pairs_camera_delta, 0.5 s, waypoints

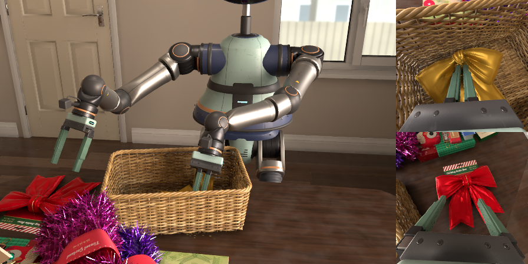R -367 87 1113, -31 94 -11, -83 -21 51, 80. L -6 191 1027, -25 94 -25, -97 -22 12, 6. Camera 618, -1 -92 -39

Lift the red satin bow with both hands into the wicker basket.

R: position x=-2 y=+17 z=+4 rotation rx=+1.5 ry=+1.2 rz=+0.4 | L: position x=+1 y=+11 z=+5 rotation rx=+0.3 ry=+0.1 rz=+0.0 grip=-2
